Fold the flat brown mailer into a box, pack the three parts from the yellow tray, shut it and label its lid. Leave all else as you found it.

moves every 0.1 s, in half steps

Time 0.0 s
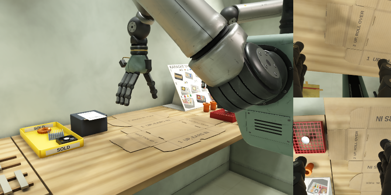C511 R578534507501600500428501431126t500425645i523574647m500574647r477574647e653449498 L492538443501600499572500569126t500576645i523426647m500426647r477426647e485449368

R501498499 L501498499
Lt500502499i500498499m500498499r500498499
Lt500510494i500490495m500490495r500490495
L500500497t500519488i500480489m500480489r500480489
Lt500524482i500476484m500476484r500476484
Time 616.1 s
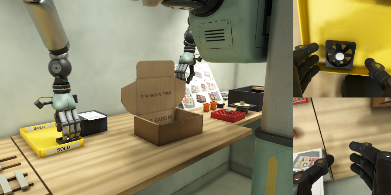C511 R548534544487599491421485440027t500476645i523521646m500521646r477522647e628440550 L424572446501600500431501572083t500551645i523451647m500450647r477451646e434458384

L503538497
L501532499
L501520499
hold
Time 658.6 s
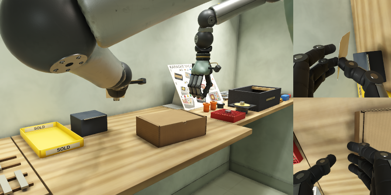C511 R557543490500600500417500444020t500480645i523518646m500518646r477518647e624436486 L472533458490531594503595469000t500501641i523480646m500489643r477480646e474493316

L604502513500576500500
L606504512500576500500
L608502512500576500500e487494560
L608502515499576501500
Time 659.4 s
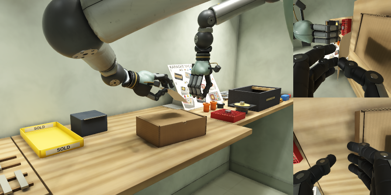C511 R557543490500600500417500444020t500480645i523518646m500518646r477518647e624436486 L518534463578531554475595483000t500501641i523480646m500489643r477480646e471489345

hold
L504498496
hold
hold
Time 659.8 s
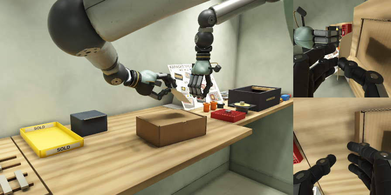C511 R558543490500600500417500444020t500480645i523518646m500518646r477518647e624436486 L519534463579531552474595483000t500501641i523480646m500489643r477480646e471488349

hold
L503500503
L501500501500502500500
hold
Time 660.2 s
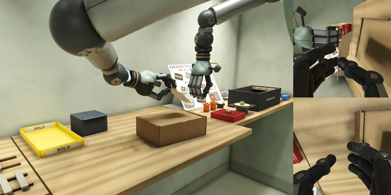C511 R558543490500600500417500444020t500480645i523518646m500518646r477518647e624436486 L519535464580531552474595483000t500501641i523480646m500489643r477480646e471488350

hold
L504498499
hold
L503510500
L501528499
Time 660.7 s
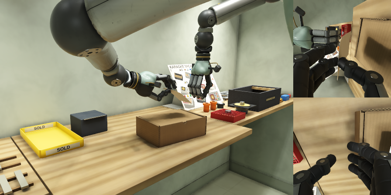C511 R558543490500600500417500444020t500480645i523518646m500518646r477518647e624436486 L519536464580531552474595483000t500501641i523480646m500489643r477480646e472488351

L500538497499500501500
L500534497498500504500
R486502488 L495532494495500507500
R460510468e450508486 L488536490491500514500
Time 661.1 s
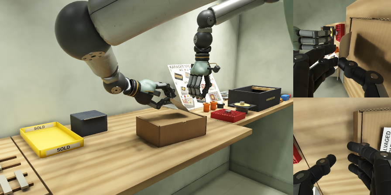C511 R555544489500600500417500445020t500480645i523518646m500518646r477518647e623437486 L518545463579535551471594481000t500501641i523480646m500489643r477480646e473490352

R441518456500502500500e430514480 L482536486486498521500
R434520452 L481534485485498525500
R436522453 L482532486483500526500
R441526456 L489524491486500523500
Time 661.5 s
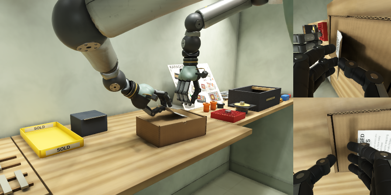C511 R541549479500600500416500445020t500480645i523518646m500518646r477518647e609440481 L514553460571554546455584471000t500501641i523480646m500489643r477480646e471486354

R453532467 L496514496489500518500
R475542482
R493540493
R500528497
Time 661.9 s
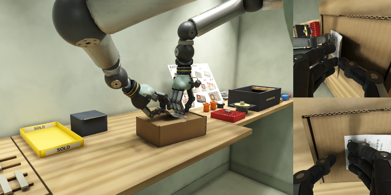C511 R536557475500600500416500445020t500480645i523518646m500518646r477518647e601447478 L513554460568559544451581468000t500501641i523480646m500489643r477480646e471484355

R503514500 L504498499
R504506499
hold
Rm500501500r500502501
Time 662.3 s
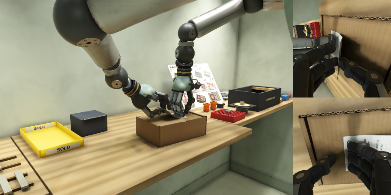C511 R535558475499600501416500445020t500480645i523518646m500517646r477517646e600448478 L513554460568559544451581468000t500501641i523480646m500489643r477480646e471484355

R506504500
hold
Rr500503501
L504496499
Rm500501501
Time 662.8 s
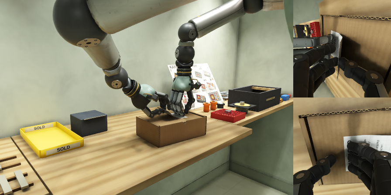C511 R535558475499600501416500445020t500480645i523518646m500518646r477517646e600448478 L513554460568559544451581468000t500501641i523480646m500489643r477480646e471484355

Rr500503502
Rr500504502
hold
Lt500488493m500516493
Rm500502501 L501498499t500497498m500505498
L501496499t500502500m500499500
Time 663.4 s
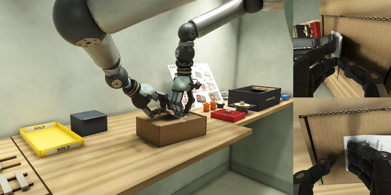C511 R535558475499600501416500445020t500480645i523518646m500518647r477517646e601448478 L513554460568559544451581468000t500501641i523480646m500488643r477480646e471484355

Rr500505502 Lt500503499i500499500m500498500r500499500
L501494499t500503499i500498500m500497500r500498500
L499490496
L492486491t500503500i500496500m500496500r500496500
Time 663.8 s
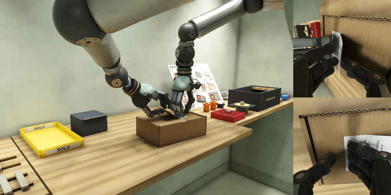C511 R535558475499600500416499445020t500480645i523518646m500518647r477518646e601448478 L514553460568559544451581468002t500506641i523479646m500486643r477479646e471484355

L480488483t500510501i500493500m500492501r500493500e493486490
L470490479501500499500t500520502i500490500m500487502r500490500e492484485
Rm500499499 L463488474t500525501i500489500m500485503r500489500
R507506502m500498499r500496500 L456484473t500523500i500493500m500489502r500493500
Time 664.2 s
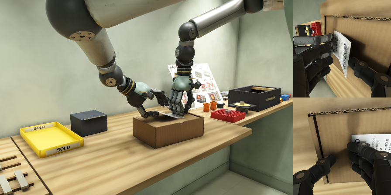C511 R535557475498600500417499445022t500480645i523518646m500520647r477525648e601448479 L510552457568558544451581469026t500520644i523471647m500477645r477472646e469481352

R506492500r500496500e490490492 L444474462498500504500t500518499i500498500m500495501r500497500
R501480499r500495500e489484491 L434464452494500508500t500512500i500501500m500500501r500501500
R480476483 L436456439491500514500t500506500i500502500r500502500
R458482468r500498499 L445454428488500516500t500501500i500503500m500503500r500503500
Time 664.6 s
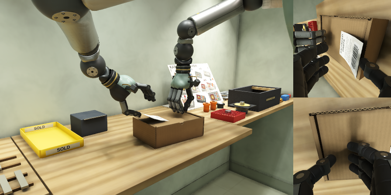C511 R533555474500600500416500445020t500480645i523518646m500518647r477519647e599445477 L494545446564564542446577465053t500540644i523468647m500470647r477468646e466473343

R445494458 L463458418488500519500t500498501i500503500r500503500
R447506462 L476460411485500522500t500496501i500503500r500503500
R467516476 L483460407483500523500t500494501i500503500r500503500
R490520492 L486458407485500522500t500493501r500502500
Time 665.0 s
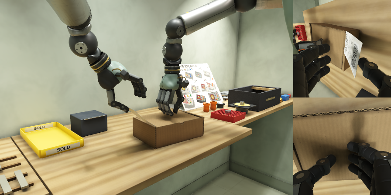C511 R522556467500600500416500445020t500480645i523518646m500518647r477518647e589449470 L487536427553577535436564458048t500537645i523471647m500472646r477471646e465464329

R504518502 L486460407485500522500t500493500
L487462414485502522500t500494500
R506492500 L491476446491502514500t500495500
R500482497 L498492483496500504500t500496500
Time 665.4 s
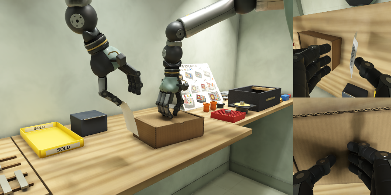C511 R523557467500600500416500445020t500480645i523518646m500518647r477518646e589450470 L483529410542586528427550453041t500530645i523472647m500472646r477472646e466459317

R481480488 Lt500497500
R466490477
R475506479
R492518488
